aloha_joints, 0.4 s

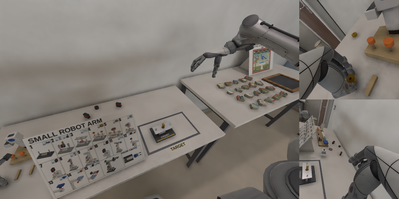R joints 66 84 -48 81 136 -78 -42, 619 -427 353, -9 25 -96, 49 85 17, 104, tips 9 -10 133, 25 112 135, 6 113 135, -11 113 131. L joints 63 100 -124 119 20 -56 147, 394 637 16, 1 2 -100, -34 -94 -2, 18, tips 16 -33 134, 26 -67 135, 6 -66 136, -11 -44 65. Torso joints 670. Base. Camera 137 -17 637, 74 -15 -66, -20 -98 0
[1.093, 1.738, -2.165, 2.079, 0.348, -0.972, 2.568, 0.17, 0.016, -0.033, 0.134, 0.026, -0.067, 0.135, 0.006, -0.066, 0.136, -0.011, -0.044, 0.065, 1.161, 1.467, -0.842, 1.411, 2.372, -1.365, -0.741, 1.00, 0.009, -0.010, 0.133, 0.025, 0.112, 0.135, 0.006, 0.113, 0.135, -0.011, 0.113, 0.131, 0.670, 0.000, 0.000, 0.000]

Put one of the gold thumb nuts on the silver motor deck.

[1.112, 1.767, -2.154, 2.105, 0.370, -0.986, 2.531, 0.03, 0.017, -0.047, 0.130, 0.025, -0.060, 0.133, 0.006, -0.059, 0.133, -0.011, -0.045, 0.061, 1.160, 1.468, -0.842, 1.412, 2.372, -1.365, -0.741, 1.00, 0.009, -0.010, 0.133, 0.025, 0.112, 0.135, 0.007, 0.113, 0.135, -0.011, 0.113, 0.131, 0.670, 0.000, 0.000, 0.000]
